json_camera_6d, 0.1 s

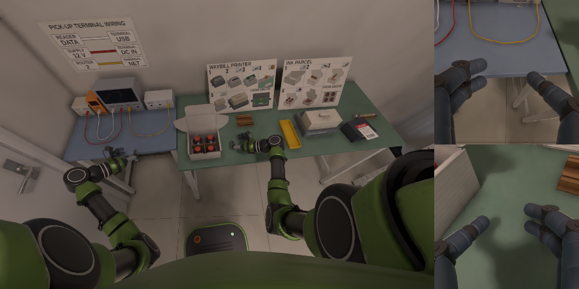R 111 -28 953, -50 -29 82, 80 -51 31, 40, tips 0 -29 145, 12 28 147, -12 28 147. L -426 35 800, 1 -42 91, 100 1 0, 46, tips 0 32 145, 12 -31 147, -12 -31 147. Base. Camera 852, 0 -51 -86
{"right": {"position": [0.111, -0.028, 0.953], "rotation": [-0.330, -0.806, -0.491, 0.801, -0.514, 0.306], "gripper": 0.040, "thumb": [0.000, -0.029, 0.145], "index": [0.012, 0.028, 0.147], "middle": [-0.012, 0.028, 0.147]}, "left": {"position": [-0.426, 0.035, 0.800], "rotation": [0.008, -0.907, -0.421, 1.000, 0.011, -0.003], "gripper": 0.046, "thumb": [0.000, 0.032, 0.145], "index": [0.012, -0.031, 0.147], "middle": [-0.012, -0.031, 0.147]}, "base": [0.000, 0.000, 0.000]}

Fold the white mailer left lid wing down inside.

{"right": {"position": [0.111, -0.030, 0.950], "rotation": [-0.330, -0.806, -0.491, 0.801, -0.514, 0.306], "gripper": 0.040, "thumb": [0.000, -0.029, 0.146], "index": [0.012, 0.028, 0.146], "middle": [-0.012, 0.028, 0.147]}, "left": {"position": [-0.427, 0.033, 0.797], "rotation": [0.008, -0.907, -0.421, 1.000, 0.010, -0.004], "gripper": 0.046, "thumb": [0.000, 0.032, 0.145], "index": [0.012, -0.031, 0.147], "middle": [-0.012, -0.031, 0.146]}, "base": [0.000, 0.000, 0.000]}
